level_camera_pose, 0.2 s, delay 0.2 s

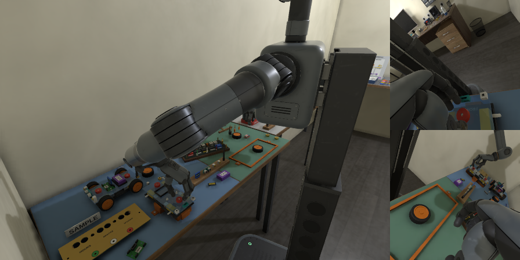R 315 510 1168, 0 100 -1, -59 -1 -80, 31, tips 17 14 109, 27 79 110, 6 44 75, -13 40 67. L -79 549 615, 0 100 1, -97 0 25, 28, tips 17 -24 124, 26 -69 124, 6 -69 125, -13 -41 67. Base. Camera 632, -1 42 91, 100 4 0
R579628542500600499441499420031t500500500i500500500m500500500r500500500 L480637404500600501403500525028t500500500i500500500m500500500r500500500 B500500500

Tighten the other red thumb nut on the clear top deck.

Ri500500501 L480639403499600501400499492028t500500501
